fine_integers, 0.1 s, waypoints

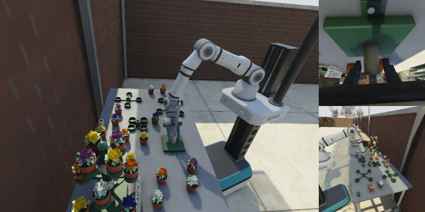R 619 53 800, 19 74 -64, -97 25 1, 46. Base. Camera 1048 650 1506, -38 -74 -55, -91 42 7
61949,5335,80025,-14434,18756,6802,4637,0,0,0

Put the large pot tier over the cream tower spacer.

61257,2788,82201,-14410,18808,6814,4637,0,0,0
